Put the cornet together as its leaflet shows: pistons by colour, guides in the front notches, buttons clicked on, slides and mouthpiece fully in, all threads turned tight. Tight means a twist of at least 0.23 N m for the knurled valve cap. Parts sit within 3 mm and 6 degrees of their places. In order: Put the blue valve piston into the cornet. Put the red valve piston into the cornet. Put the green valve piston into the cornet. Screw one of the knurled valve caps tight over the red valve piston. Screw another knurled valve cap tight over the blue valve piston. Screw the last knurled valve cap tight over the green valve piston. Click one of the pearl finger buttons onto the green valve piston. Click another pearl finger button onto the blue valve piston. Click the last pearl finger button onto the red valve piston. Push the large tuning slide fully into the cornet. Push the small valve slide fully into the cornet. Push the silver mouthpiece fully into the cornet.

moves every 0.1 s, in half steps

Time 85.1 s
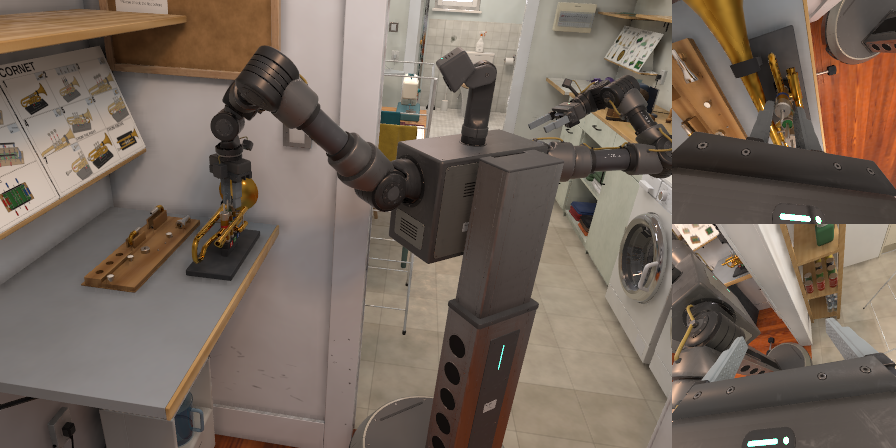C525 R662598658414549489498518598110e738601607 L435637571501600500585500447028e466544520

L500500500500378500500
L500500500500386500500
L500500500500422500500
hold
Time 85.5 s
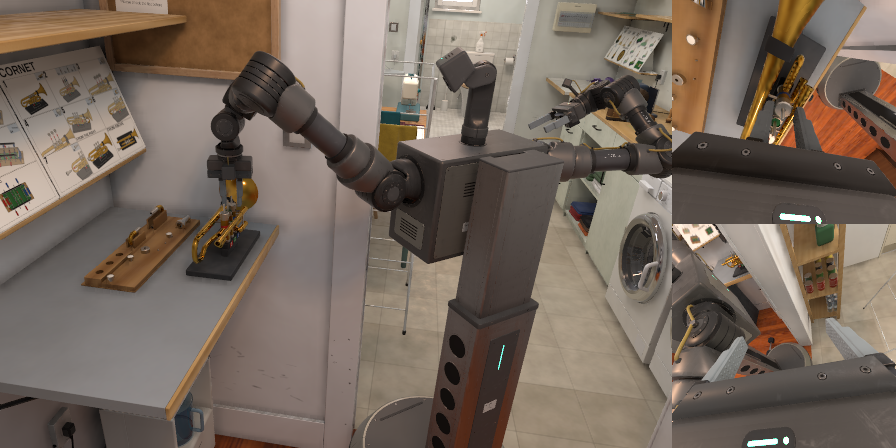C525 R662598657414549489498518598110e738601607 L435637571500600501600500508028e464547518

hold
L500500500500500500472
hold
hold
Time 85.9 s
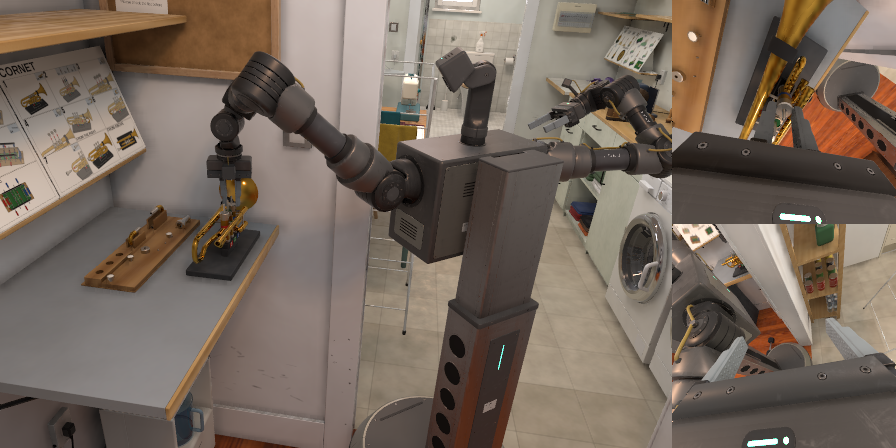C525 R662598657414549489498518598110e738601607 L435637572500600501600500509022e464547518

hold
hold
hold
L504500500500544500500
L504500500500590500500
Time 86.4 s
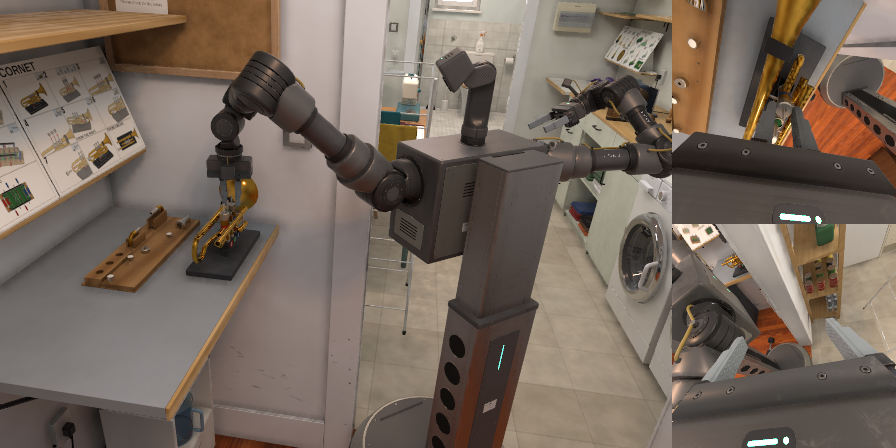C525 R662598657414549489498518598110e738601607 L435637571499600501600501494022e465547518

L502500500500620500500
L504500500498624498500
L504500500498624498500
L504500500500618498500
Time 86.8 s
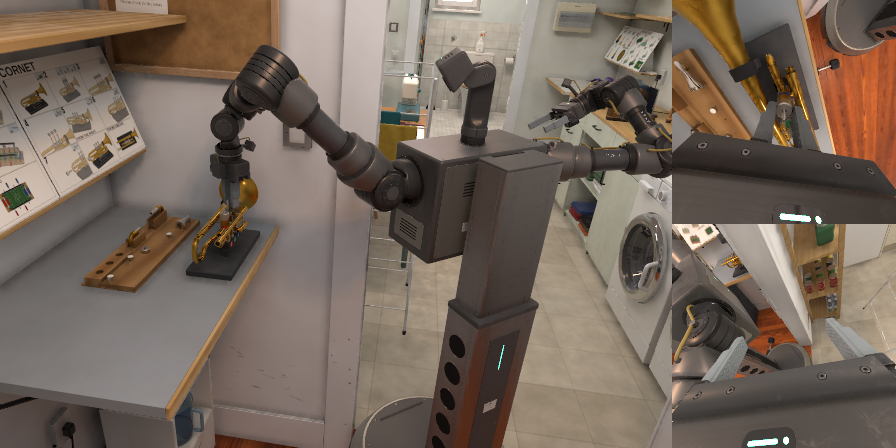C525 R662598658414549489498519598110e738601607 L435637572500600500566500425022e466544520

L504500498500580500500
L502500498500538500500
hold
hold
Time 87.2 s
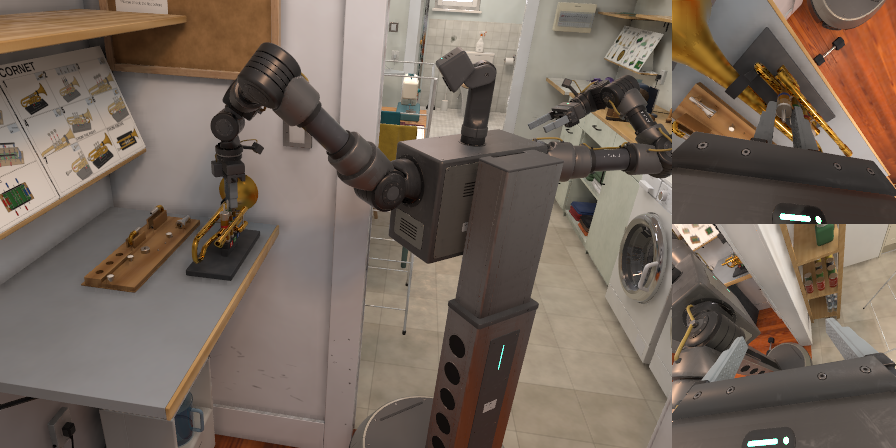C525 R662598658414549489498519598110e738601607 L435637572500600500545500411022e467543521

hold
L504500498500502500510
L504500498500502498506
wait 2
L500500500500476500500
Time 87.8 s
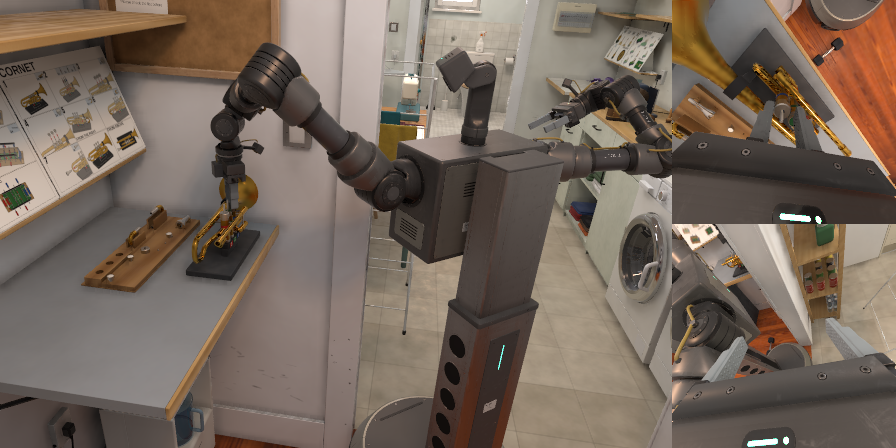C525 R662598657414549489498518598110e738601607 L435637571501600500544500410029e467543521

L498500500500434500500
L498500500500398500500
L500500500500382500500
L500500500500378500500
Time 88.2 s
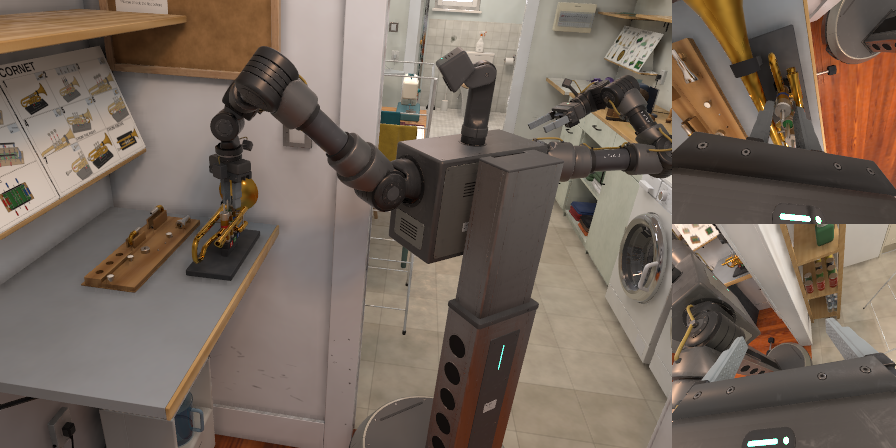C525 R662598657414549489498518598110e738601607 L435637571500600500585500447028e466545519

L500500500500378500500
L500500500500404500500
L500500500498444500500
hold
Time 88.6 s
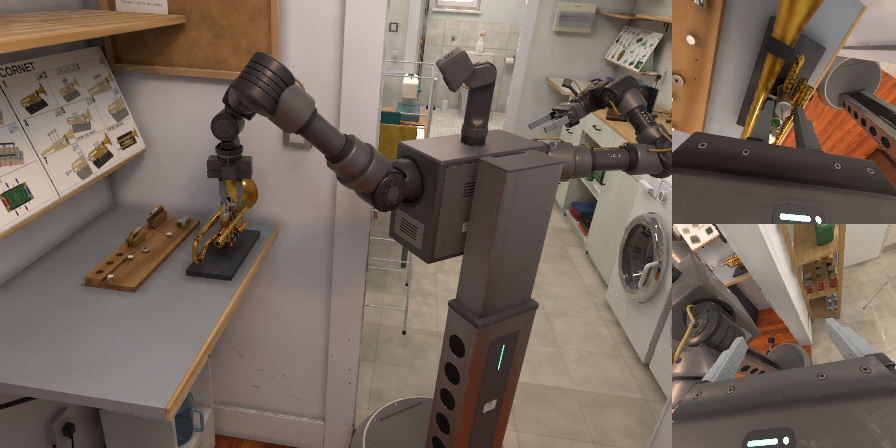C525 R662598657414549489498518598110e738601607 L435637571500600500600500508028e464547518

hold
L500498500500502500472
hold
hold
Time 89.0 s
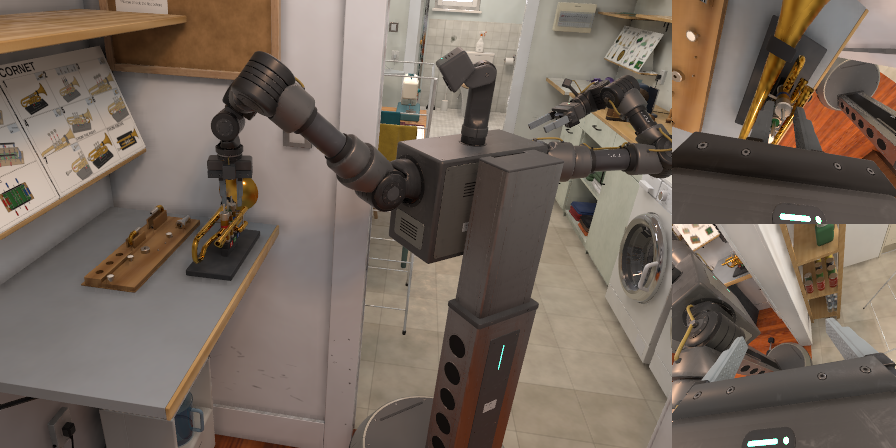C525 R662598658414549489498519598110e738601607 L435637572500600500600500509024e464547519

hold
hold
hold
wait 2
L502500500500544500500
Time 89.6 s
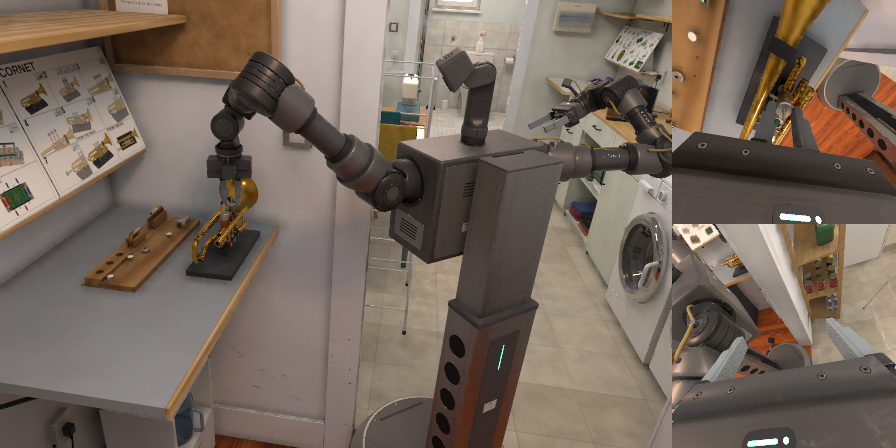C525 R662598658414549489498518598110e738601607 L435637572500600500600500509022e464547519

L502500500500588500500
L502500500500618500500
L504500502500624500500
L504500500500626498500
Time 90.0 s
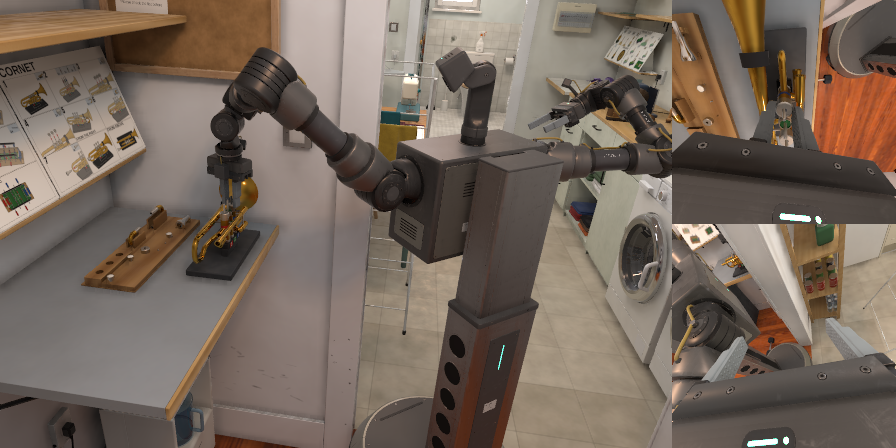C525 R662598658414549489498518598110e738601607 L435637572499600500585500447024e466545520

L504500500500618498500
L504500498500580498500
hold
L502500498500510500500
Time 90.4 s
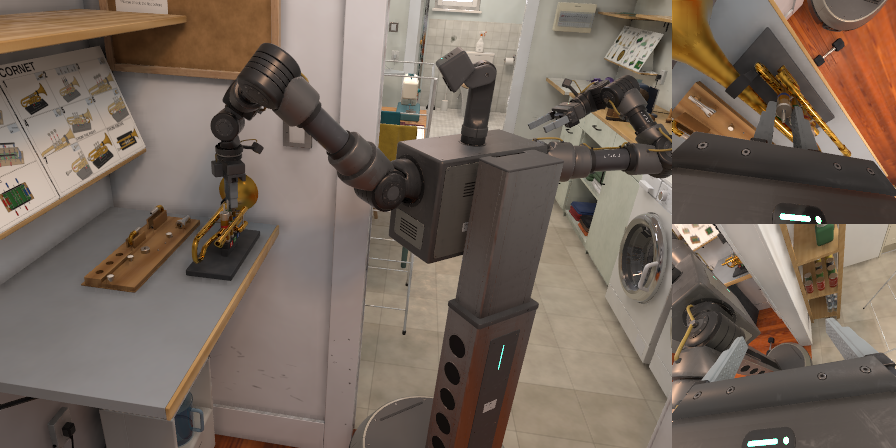C525 R662598658414549489498519598110e738601607 L435637572500600500546500411022e467543521

hold
hold
L502500498500502500510
L502500498500502498506
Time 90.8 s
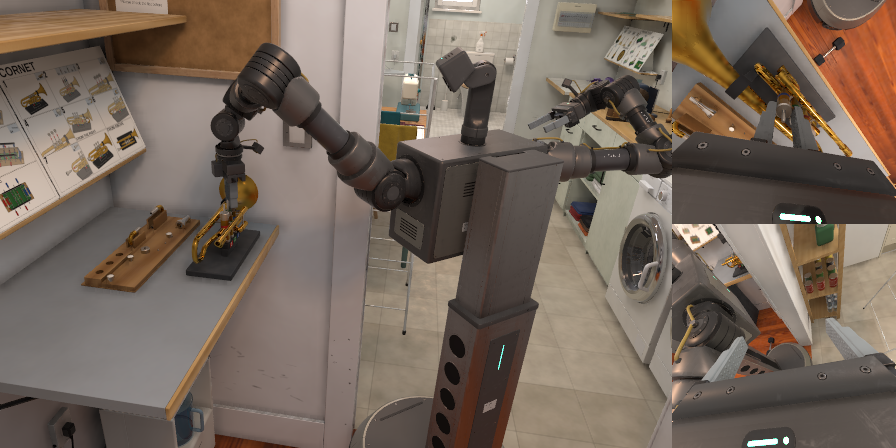C525 R662598658414549489498519598110e738601607 L435637572500600500545500411028e467543521

hold
hold
hold
hold
L500500500500476500500
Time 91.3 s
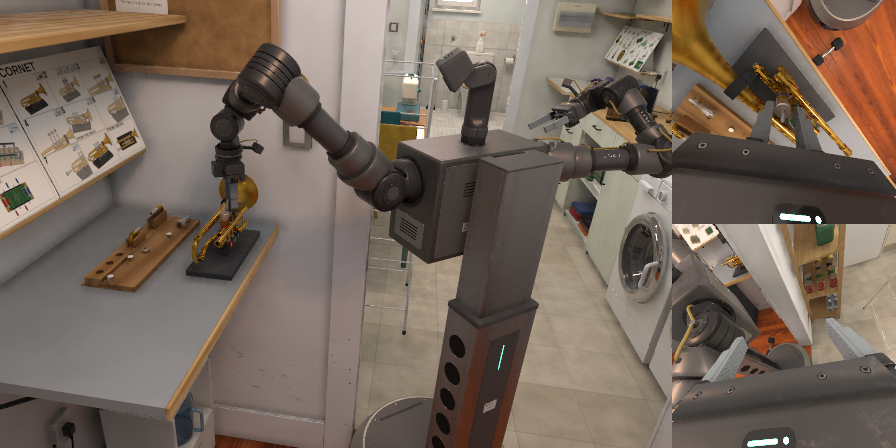C525 R662598658414549489498519598110e738601607 L435637571501600500544500410028e467543521

L500500500500434500500
L500500500500398500500
L500500500500382500500
L500500500500378500500
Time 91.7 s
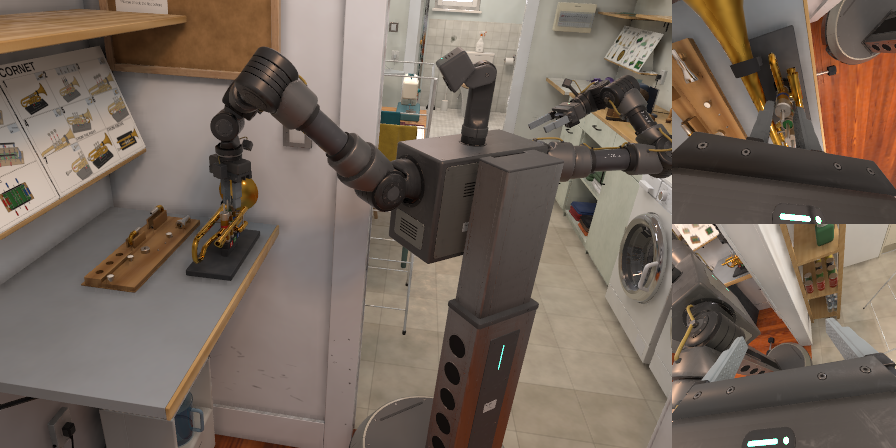C525 R662598657414549489498518598110e738601607 L435637572501600501585500448028e465545519

L500500500498378500500
L500500500498402500500
L500500500500446500500
hold
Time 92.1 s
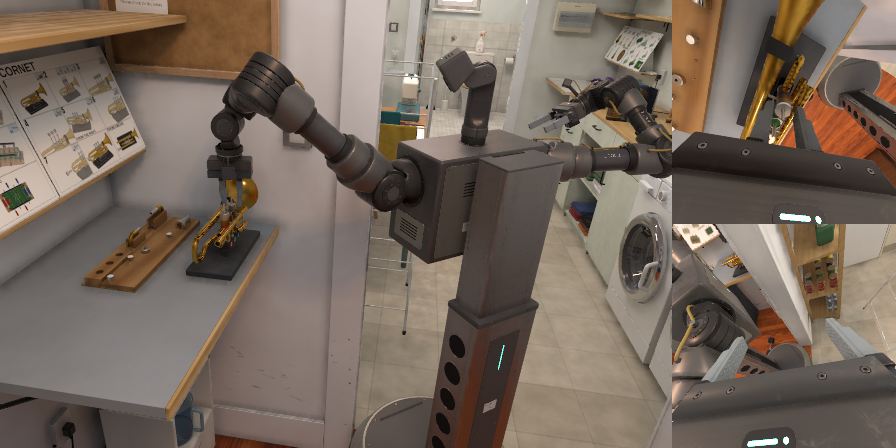C525 R662598658414549489498519598110e738601607 L435637572500600500600500508028e464547518

hold
L500500498500500500472
hold
L500500500
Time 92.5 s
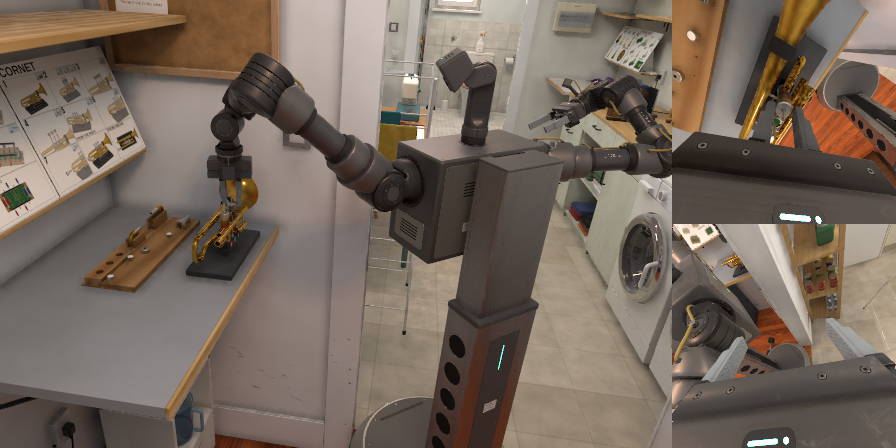C525 R662598657414549489498518598110e738601607 L435637571500600501600500510023e464547518

hold
hold
hold
L502500500500546500500
L502500500500590500500
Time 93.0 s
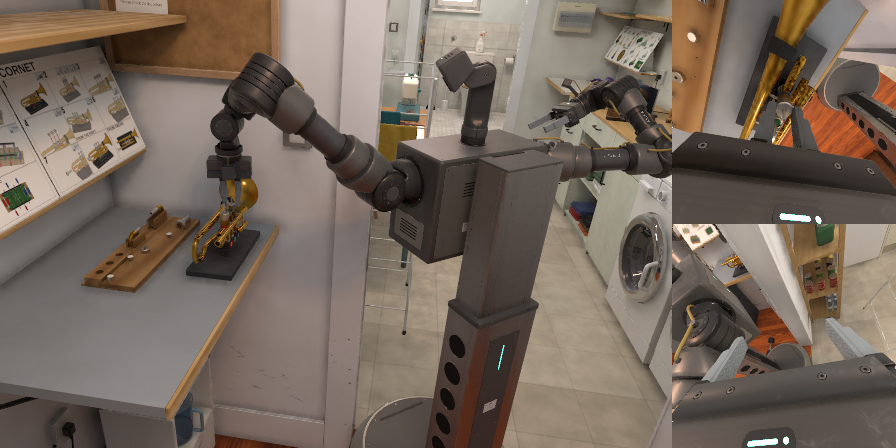C525 R662598657414549489498518598110e738601607 L435637571500600501600500502022e464547518

L502500502500618500500
L504500502500624500500
L504500500500624500500
L504500500500616500500
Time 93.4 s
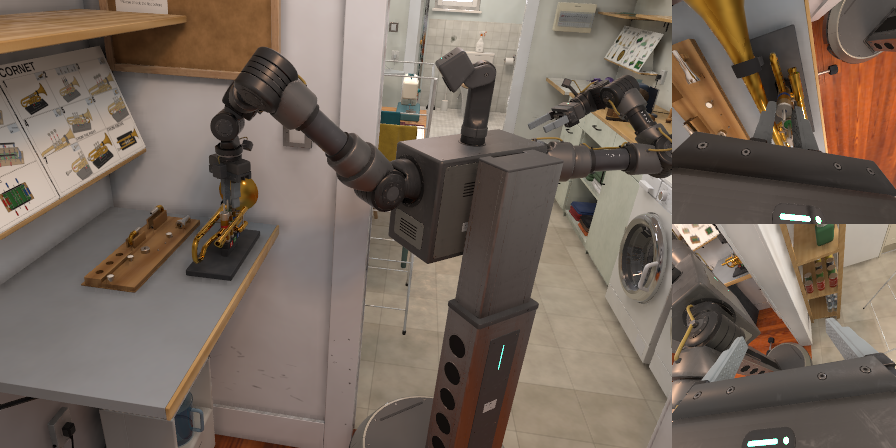C525 R662598658414549489498519598110e738601607 L435637572500600501572501431023e466545520

L504498498500578500500
L504498498500538500500
hold
hold
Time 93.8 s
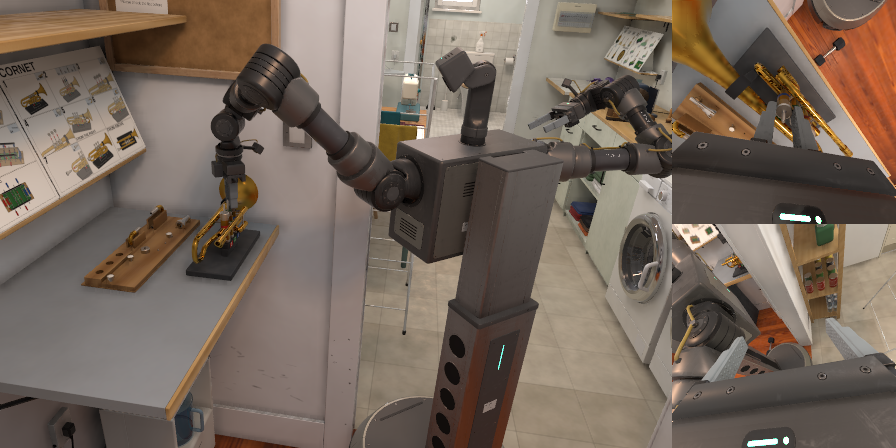C525 R662598658414549489498519598110e738601607 L435637572500600501545501411022e467544520

hold
L502500498498502498510
L502500498498502498506
hold
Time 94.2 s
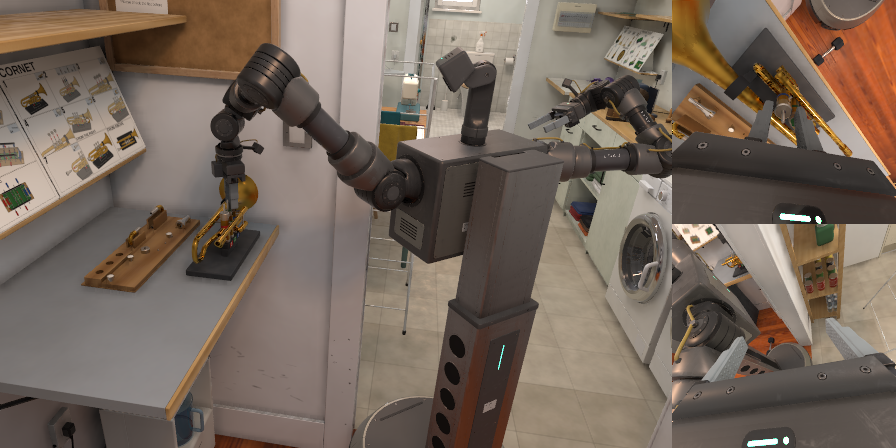C525 R662598658414549489498519598110e738601607 L435637572500600500544500410032e467543521

L502498498500500500500
L500500500500476500500
L500500500500434500500
L500500500500396500500
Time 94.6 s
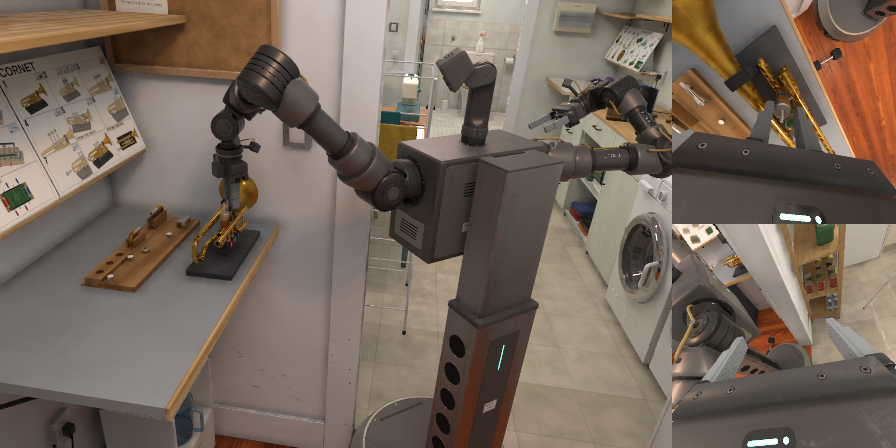C525 R662598658414549489498519598110e738601607 L435637571500600500566500425028e466544520

L500500500500382500500
L500500500500378500500
L500500500500378500500
L500500500500402500500
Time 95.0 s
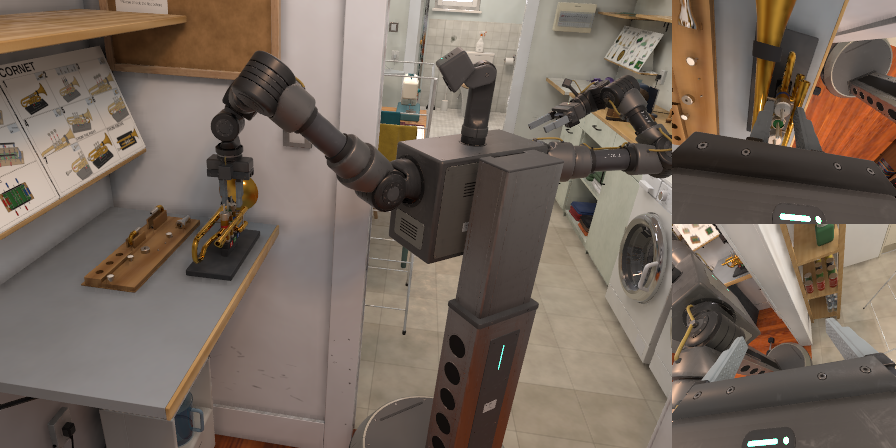C525 R662598657414549489498518598110e738601607 L435637571500600500600500495028e464547518

L500500500500446500500
hold
hold
L500500500500500500472
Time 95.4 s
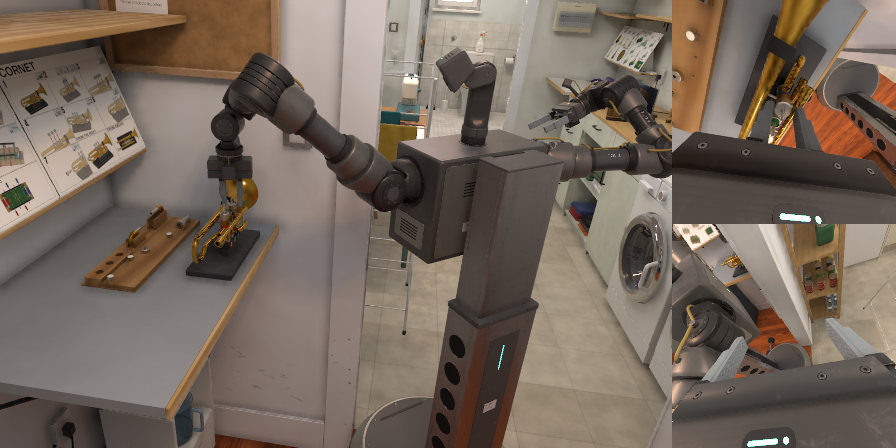C525 R662598658414549489498518598110e738601607 L435637571500600500600500509028e464548518

hold
L502500500500500500500
hold
hold
hold
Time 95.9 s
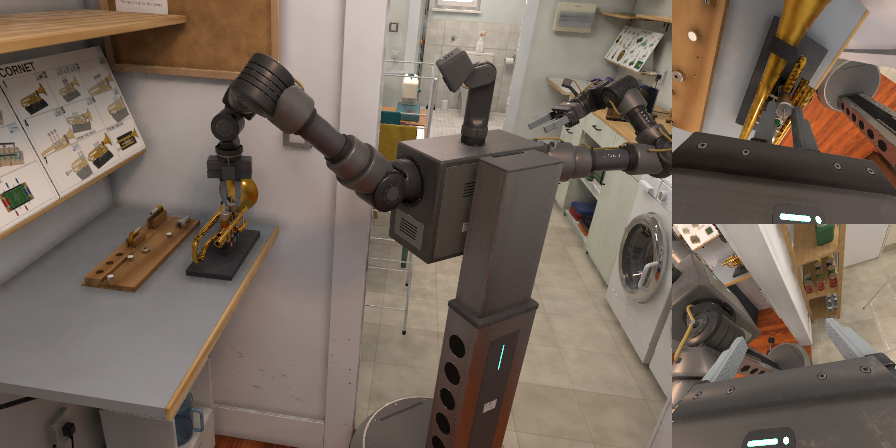C525 R662598657414549489498518598110e738601607 L435637571500600500600500509022e464547518

L502500500500544500500
L502500500500590500500
L502500502500618500500
L504500502500622500500
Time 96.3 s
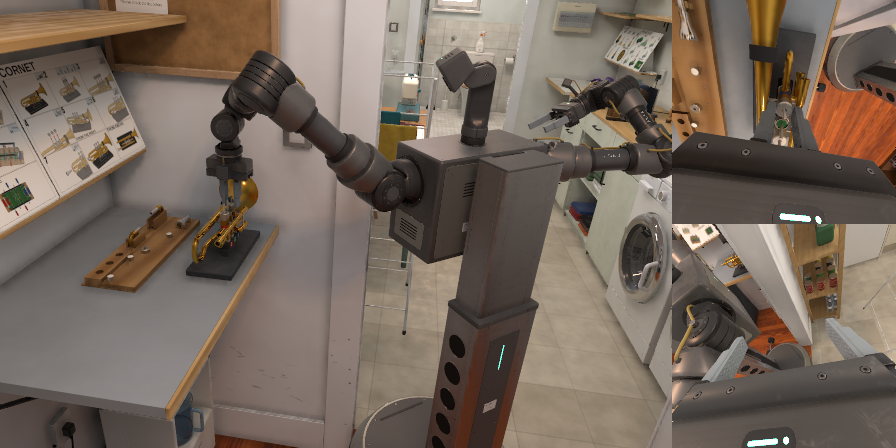C525 R662598657414549489498518598110e738601607 L435637571500600501594501466023e465546519

L504500500500626500500
L504498500500618498500
L504498498498580498500
L504498498498538500500
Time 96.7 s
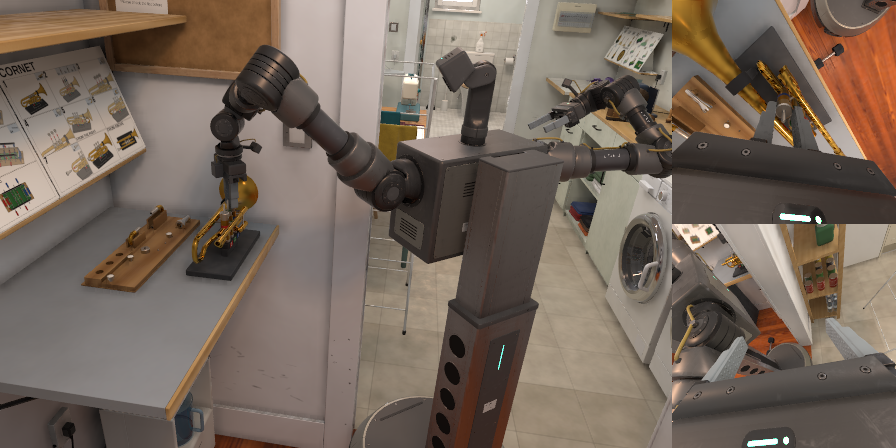C525 R662598658414549489498519598110e738601607 L435637572500600500549500413023e466544521

L502498498500512500500
hold
hold
hold
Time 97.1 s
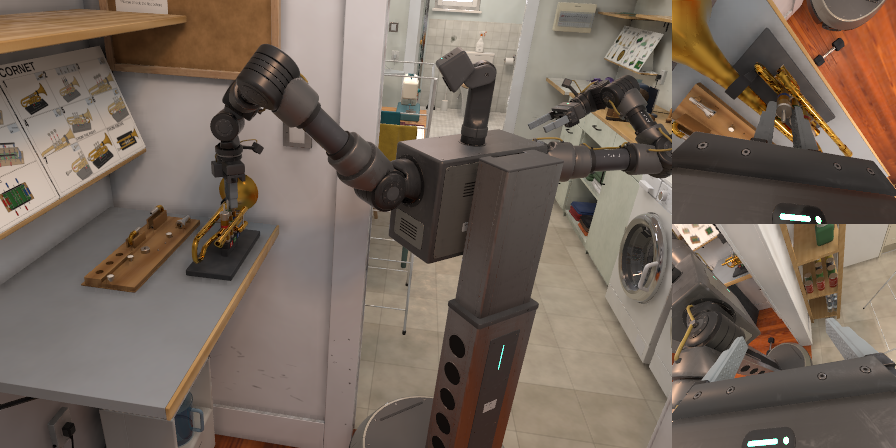C525 R662598658414549489498519598110e738601607 L435637572500600500545500411022e466544521

L502500498500502500510
L502500498500502500506
hold
hold
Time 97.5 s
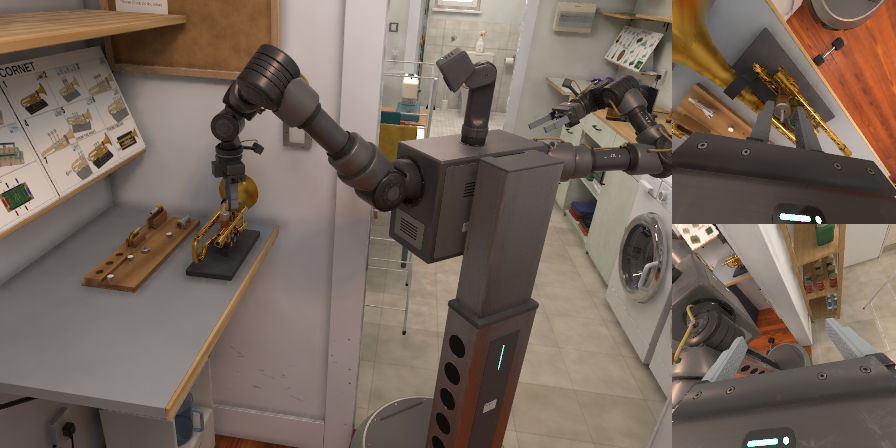C525 R663598657414549489498518598110e738601607 L435637571500600500545500411028e466544520

L500498500500478500500
L500498500500434500500
L500500500500398500500
L500500500500380500500
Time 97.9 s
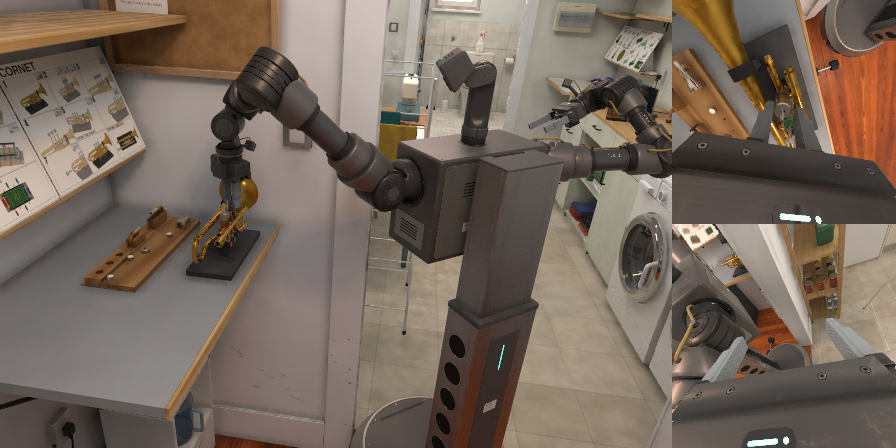C525 R662598658414549489498518598110e738601607 L435637571500600500580500440028e466545519

L500500500500378500500
L500500500500380500500
L500500500500402500500
L500500500500444500500
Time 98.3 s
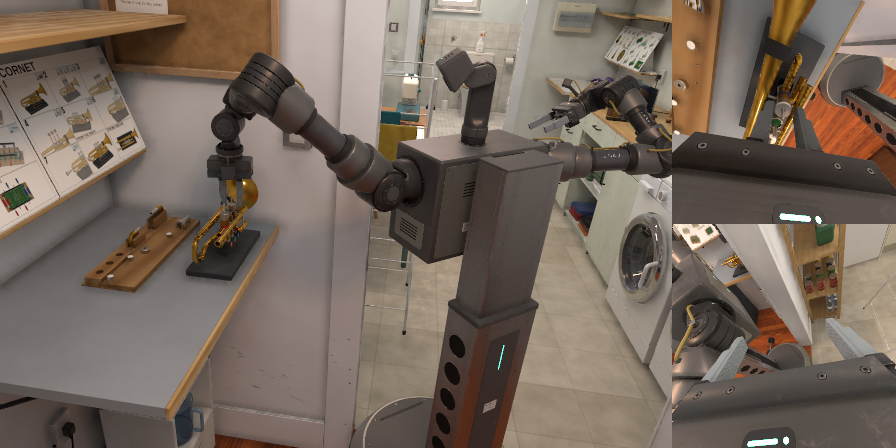C525 R662598657414549489498518598110e738601607 L435637571500600501600500506028e464547518

hold
hold
L500500500500502500472
hold
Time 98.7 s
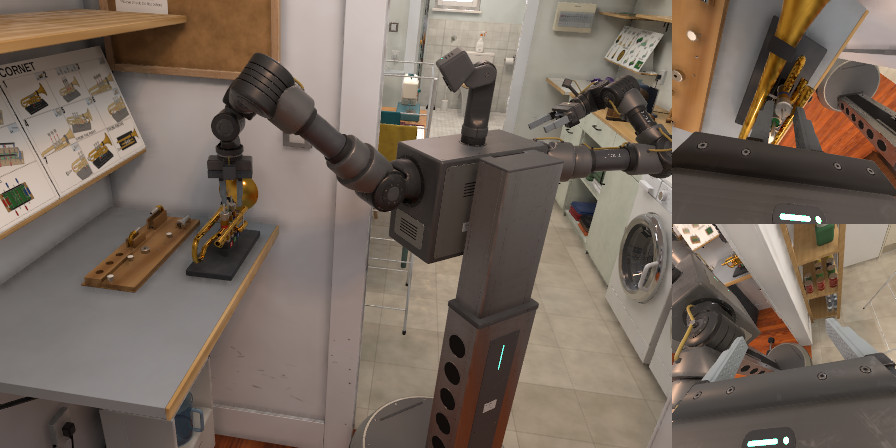C525 R662598658414549489498518598110e738601607 L435637571500600500600500509028e464548518

hold
hold
hold
hold
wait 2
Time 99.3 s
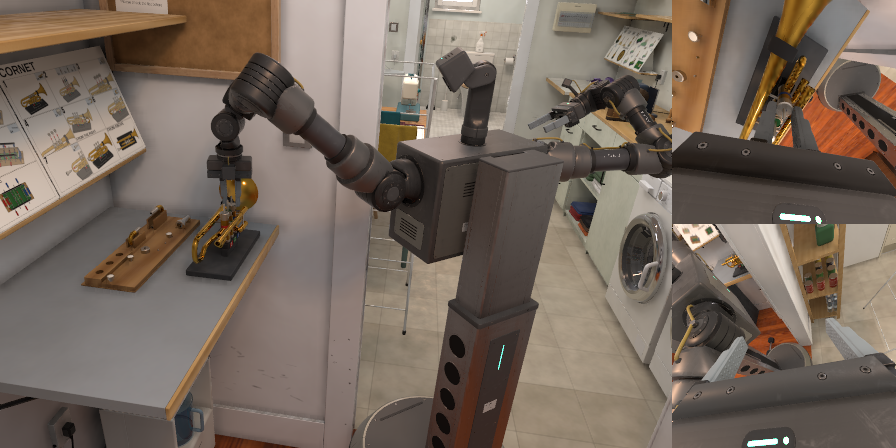C525 R662598657414549489498518598110e738601607 L435637571499600500600500509022e464548518

L502500500500544498500
L502500500500588498500
L502500502500618500500
L504500502500624500500
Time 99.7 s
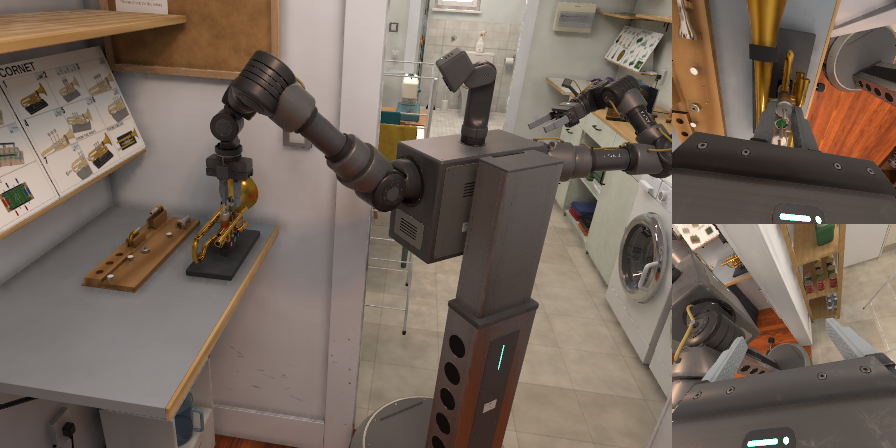C525 R662598657414549489498518598110e738601607 L435637571500600500594500466023e465546519

L504500500500626500500
L504500500500616500500
L504500498500580500500
hold
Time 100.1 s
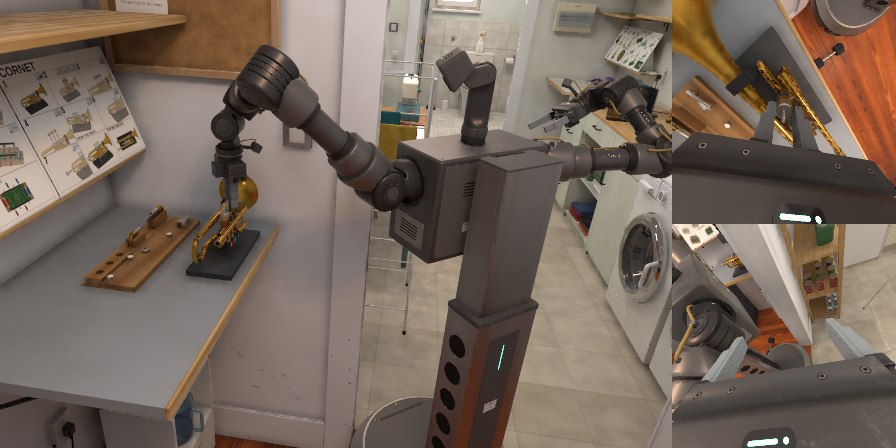C525 R662598658414549489498519598110e738601607 L435637572500600501548501413023e466544520

hold
hold
hold
L502500498498502500510
L502500498498502500506
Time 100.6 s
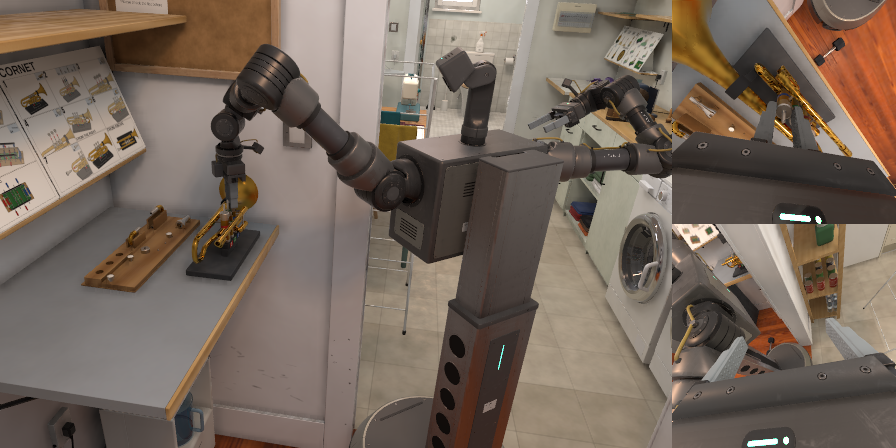C525 R662598658414549489498519598110e738601607 L435637572500600500545500411024e466544520

hold
hold
hold
hold
L498466500500494500500e509496491
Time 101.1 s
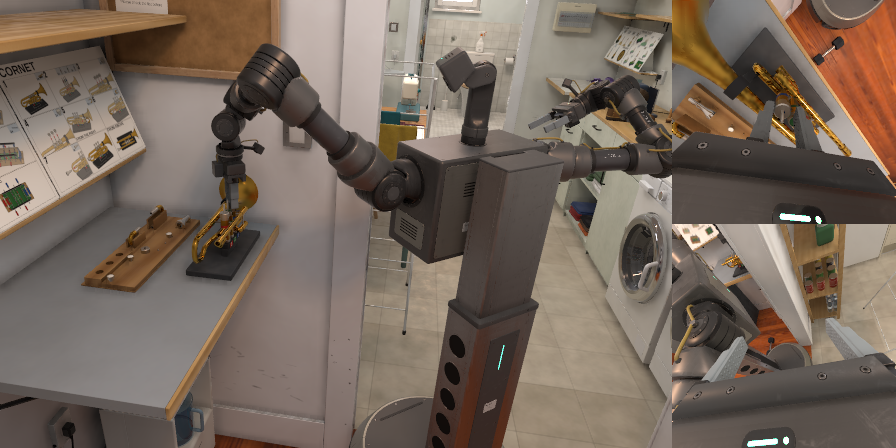C525 R662598657414549489498518598110e738601607 L435637571500600500545500410028e467544521

L494436498500482500518e517488489
L478434493502448500500
L457462489500412500500
L429494485500388498500
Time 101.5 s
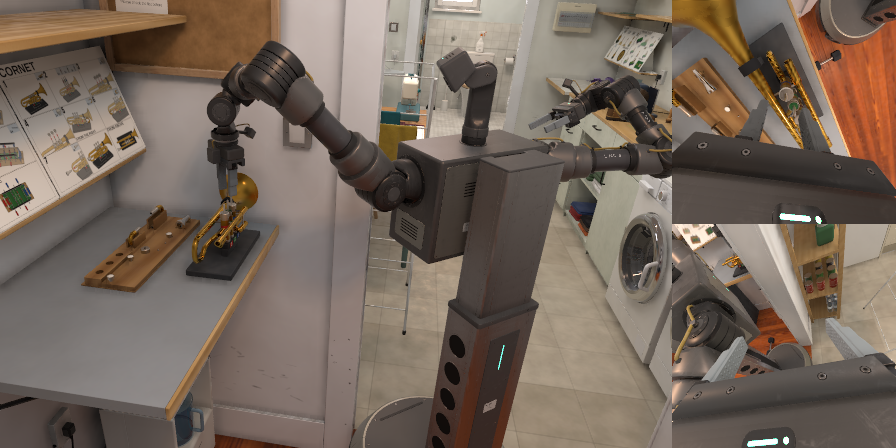C525 R663598657414549489498518598110e738601607 L432627570500600500569501428046e468542520

L408518480500382498500
L400534477500382500500
L400540475498382502500
L404544476498382502500
